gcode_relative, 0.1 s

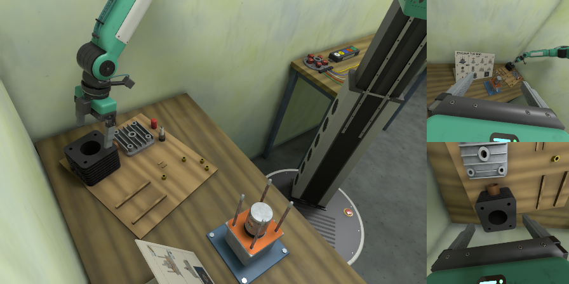R 413 -782 145, 23 -9 -97, 37 93 0, 110. L 557 100 521, 18 -92 -34, -91 -29 29, 110. Camera 889 -359 754, -68 -12 -72, -29 95 11

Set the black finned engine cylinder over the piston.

G4 P0
